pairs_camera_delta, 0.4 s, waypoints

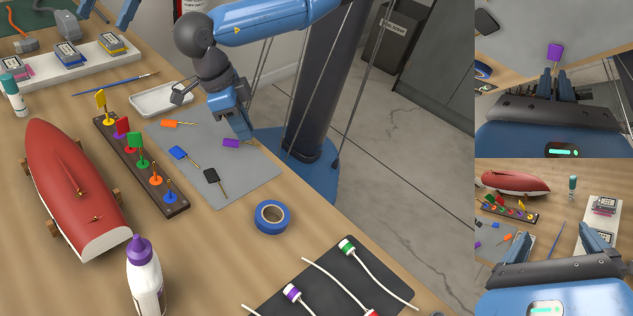R -296 -308 775, -38 93 -4, -90 -35 25, 94. L 16 -57 735, 39 68 63, 10 -71 70, 16. Camera 523, 8 -69 -71

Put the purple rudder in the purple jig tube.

R: position x=+0 y=+0 z=+0 | L: position x=+1 y=+14 z=+15 rotation rx=+0.0 ry=+0.4 rz=+0.3
